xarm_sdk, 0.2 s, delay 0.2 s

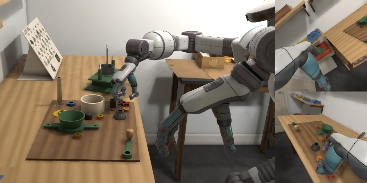R 684 -172 54, -18 25 -95, 82 57 0, 21, tips 24 30 133, 25 87 135, 8 54 93. L 546 602 288, 0 0 -100, -100 0 0, 119, tips 21 13 152, 30 -130 154, 6 -130 154. Base. Camera 715 1248 665, -5 -93 -37, -100 4 5
right.set_servo_cartesian([683.7, -172.3, 53.9, -180.0, -17.9, 125.1])
right.set_gripper_position(147)
right.move_thumb(24.1, 29.8, 132.9)
right.move_index(25.3, 86.9, 135.1)
right.move_middle(8.5, 54.5, 93.2)
left.set_servo_cartesian([546.2, 602.3, 288.5, 179.9, 0.0, -90.0])
left.set_gripper_position(850)
left.move_thumb(21.4, 13.5, 151.9)
left.move_index(29.9, -129.6, 153.6)
left.move_middle(5.7, -130.1, 154.5)
base.move(0.0, 0.0, 0.0)

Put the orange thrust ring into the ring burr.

right.set_servo_cartesian([681.0, -167.3, 37.9, -180.0, -17.9, 125.1])
right.set_gripper_position(151)
right.move_index(25.6, 86.6, 134.5)
right.move_middle(8.5, 54.5, 93.3)
left.set_servo_cartesian([546.2, 602.1, 289.5, 180.0, 0.0, -90.0])
